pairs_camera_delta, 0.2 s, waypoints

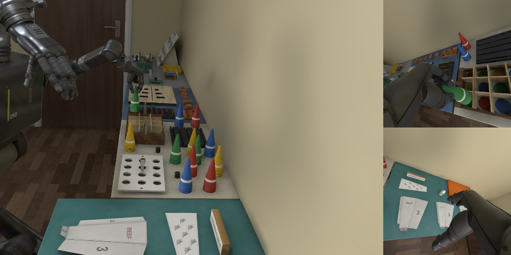R -314 -90 786, -10 92 38, 94 21 -26, 96, tips 15 -12 123, 21 106 124, 4 106 125, -13 107 122, -28 104 102. L -265 -176 1671, -5 91 40, -77 22 -60, 12, tips 15 -32 124, 24 -59 126, 6 -59 125, -10 -43 56, -22 -41 51. Base. Camera 680, 10 -92 -38

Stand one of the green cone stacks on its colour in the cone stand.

R: position x=+0 y=+0 z=+0 rotation rx=+0.0 ry=+0.0 rz=+0.1 | L: position x=-9 y=+6 z=+11 rotation rx=+0.3 ry=-0.1 rz=+0.3 grip=-12 thumb thumb_x=+1 thumb_y=-11 thumb_z=-3 index index_x=-2 index_y=+8 index_z=-3 middle middle_x=+0 middle_y=+3 middle_z=-1 ring ring_x=+0 ring_y=+0 ring_z=+0 little little_x=+1 little_y=+0 little_z=+1 | base forward=+0 left=+0 turn_left=+0.0
